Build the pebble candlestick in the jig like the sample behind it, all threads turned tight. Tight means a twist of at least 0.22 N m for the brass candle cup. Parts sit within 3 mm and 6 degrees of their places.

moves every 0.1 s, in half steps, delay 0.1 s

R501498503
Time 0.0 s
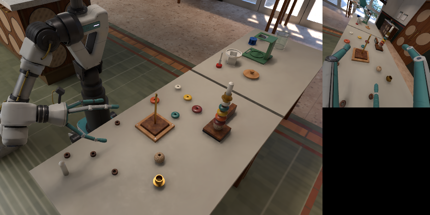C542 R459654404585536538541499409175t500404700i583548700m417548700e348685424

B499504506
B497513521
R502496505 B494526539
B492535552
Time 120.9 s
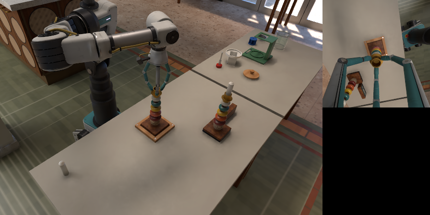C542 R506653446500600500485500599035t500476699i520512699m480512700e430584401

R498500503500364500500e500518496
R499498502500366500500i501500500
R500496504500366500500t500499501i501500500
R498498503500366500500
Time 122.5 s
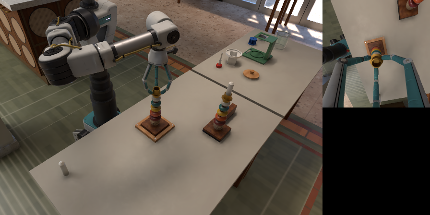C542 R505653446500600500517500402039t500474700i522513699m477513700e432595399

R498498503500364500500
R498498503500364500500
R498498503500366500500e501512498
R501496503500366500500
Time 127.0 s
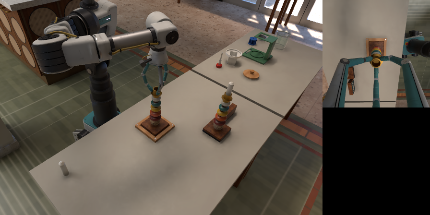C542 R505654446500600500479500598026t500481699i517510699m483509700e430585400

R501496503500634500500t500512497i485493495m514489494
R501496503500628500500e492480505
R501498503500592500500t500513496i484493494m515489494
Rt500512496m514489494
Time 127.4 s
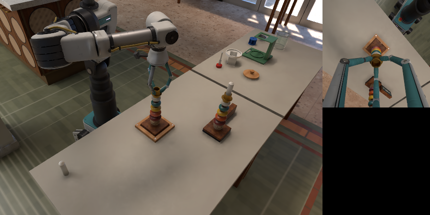C542 R505654446500600500554500584026t500480699i517510699m483510700e429582401

R501498503500516500500
Rt500514496i483492494m517488493
Rt500512497i485493495m515490494
Rt500514496i483492494m516488493
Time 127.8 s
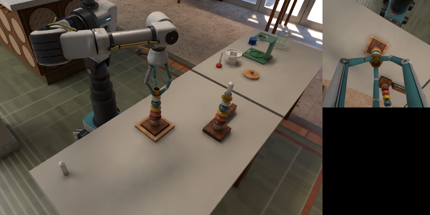C542 R505654446500600500571500571026t500480699i517510699m483509700e429580402

R499496502500496500500t500507498i491496497m508494497
R499496502500492500500t500500499i499500500m500500501
R499496502500466500500t500499500i501500500m499500500
R500498504500428500500t500498500i501500500m499501500
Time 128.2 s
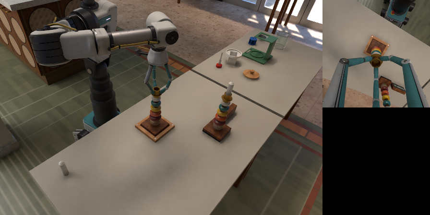C542 R505654446500600500569500573028t500479699i518511699m482510700e429580401

R500498504500392500500t500498500i502500499m499501499
R498498503500374500500t500497500i502501500m498502500
R499498502500370500500t500496500i503502500m497502500e500522493
R498498503500368500500t500498500m497502500
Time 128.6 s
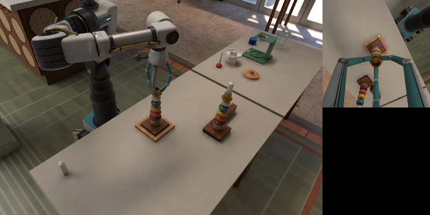C542 R505654446500600500515500599033t500476699i520511699m480511700e429583401

R501498503498368499500t500499500i502501500
R500498504498368499500e500516496
R498498503500368500500
R498498503500368500500
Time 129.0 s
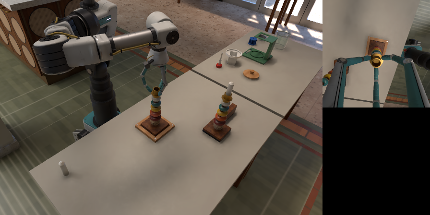C542 R506654446500600500442500582038t500474699i522513699m478513700e430586400

R499498502500368500500
R499498502500368500500e500518496
R501496503500368500500
R500498504500368500500
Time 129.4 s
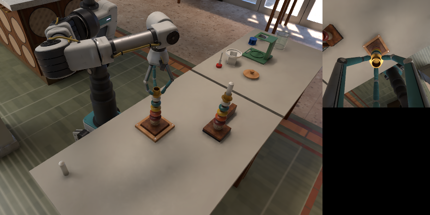C542 R505654446500600500402500518038t500474699i522513699m478513700e431589399

R500498504500368500500
R499500502500368500500e496514495
R499496502501368498500
R498496503501368498500
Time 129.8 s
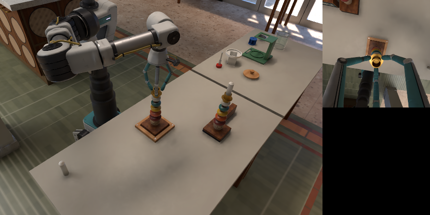C542 R506654446499600500417500444038t500474699i522513699m478513700e432592399

R498498503500366500500
R501500503498366499500
R501498503498368499500e498512496
R500498504500368500500
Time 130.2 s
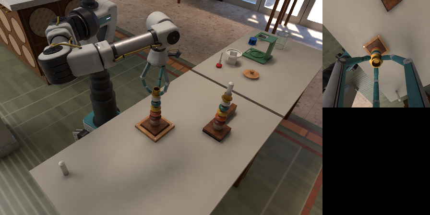C542 R506654446500600500481500402038t500474699i522513699m478513700e432594399

R498496503500368500500
R501498503500368500500
R501498503500368500500e498514496
R498498503500368500500
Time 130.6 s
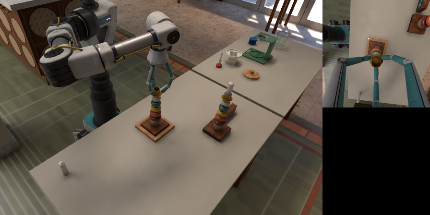C542 R506654446500600500554500416038t500474699i522513699m478513700e433596398

R500498504500368500500
R498496503500368500500
R499498502500390500500e497506498
R499498502500432500500
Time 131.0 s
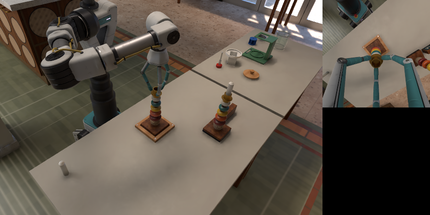C542 R505654446500600500597500478038t500474699i522513699m478513700e433598398

hold
hold
hold
hold
R501498503498502499500t500504500i496498500m505498500
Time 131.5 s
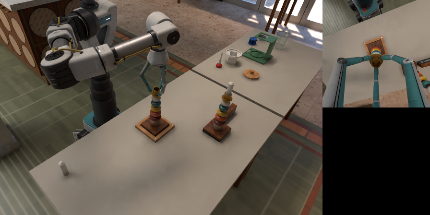C542 R505654446500600501600500498038t500474699i522513699m478513700e433598398

R501498503498504499500
R501498503500506500500t500504500m505497500
R500498504500506500500t500504500i496498500m504497500
R500498504500506500500t500500501i496498500m505497500
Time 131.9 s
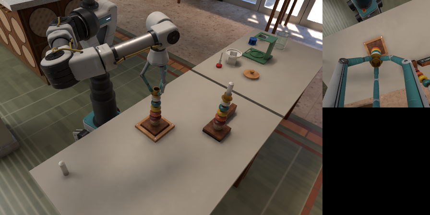C542 R506654446500600500600500496030t500478699i518511699m482511700e433598398

R500498504500506500500t500499500i496498500m500500499
R500498504500506500500t500510497i489494496m513492495
R499498502500514500500t500521493i477486490m526485489
R499498502500548500500t500528489i467481483m536479483
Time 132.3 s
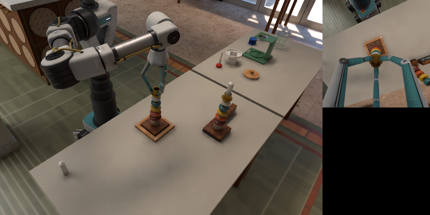C542 R506654446500600500600500492026t500479699i516509699m483510699e433598398

R499496502500588500500
R500496504500618500500t500519493i475488489m524484489
R500496504500632500500t500517495i476488490m523484490
R500496504500634500500e495486501
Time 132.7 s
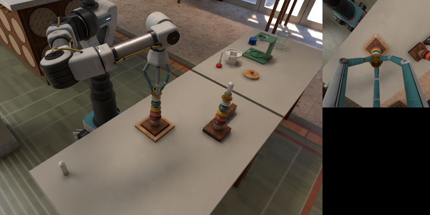C542 R506654446500600500584500446025t500481698i516509699m485511699e433598398

R500496504500636500500i476488490
R500496504500634500500
R500496504500636500500
R500496504500634500500t500520493i472487488m527482487
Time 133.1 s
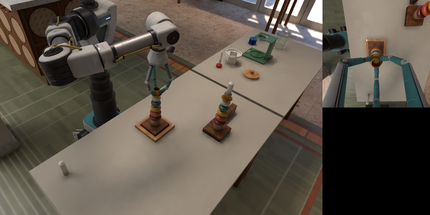C542 R506654446500600500520500402025t500480699i516509699m484510699e432595399

R500496504500636500500t500523492i469485486m530480485e491486499
R500496504500634500500t500526490i466483484m534478483
R500496504500636500500t500525491
R500496504500636500500
